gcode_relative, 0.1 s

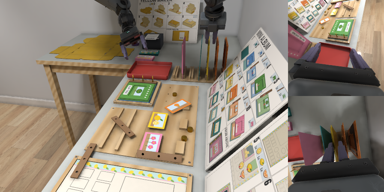R 587 -156 172, 27 32 -91, 77 -64 0, 18. L 324 57 107, -14 -82 -55, -82 41 -40, 94. Base. Camera -50 -876 463, 34 79 -52, 90 -43 -5

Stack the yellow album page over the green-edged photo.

T1 G91 G1 X0.1 Y0.1 Z-3.2
